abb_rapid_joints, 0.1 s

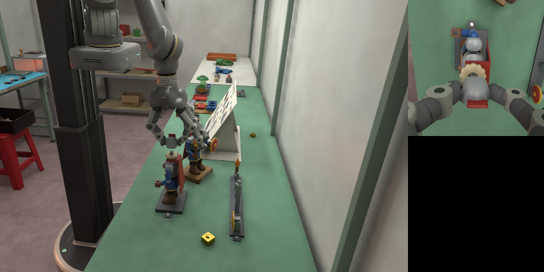R joints 57 41 13 109 -20 34 -50, 434 -374 1040, 6 1 -100, 100 6 6, 26, tips 0 -27 174, 30 103 173, 0 22 177, -30 97 176. Torso joints 975. Camera 639 -1185 1425, -12 91 -41, 99 14 3
MoveAbsJ [56.9,40.8,12.8,108.6,-20.1,34.3,-49.6], vmax, fine, tool0;
g_MoveTo 25.9;
Set_thumb [0.0,-26.9,174.5];
Set_index [30.3,103.0,173.4];
Set_middle [0.0,22.3,177.0];
Set_ring [-30.3,97.4,175.6];
Set_torso [974.8];

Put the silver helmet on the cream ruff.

MoveAbsJ [56.6,41.3,12.5,108.6,-20.0,33.7,-49.0], vmax, fine, tool0;
g_MoveTo 10.9;
Set_thumb [0.0,7.6,157.6];
Set_index [30.3,107.9,170.0];
Set_middle [0.0,-28.2,145.5];
Set_ring [-30.3,97.2,175.7];
